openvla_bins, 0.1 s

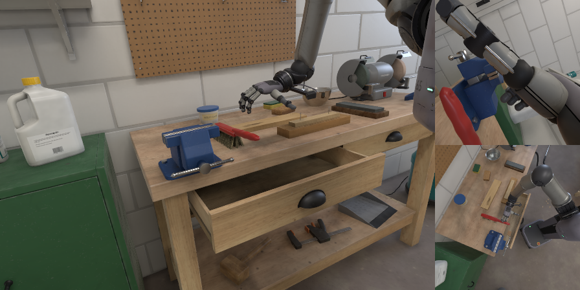R 104 -96 720, -47 83 30, -77 -22 -60, 43, tips 104 6 29, 18 58 101, 4 67 105, -11 68 102. Camera 1176, -10 -94 -34

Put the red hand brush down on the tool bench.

128 128 128 128 128 128 143 128 128 128 128 129 128 128 128 128 128 128 128
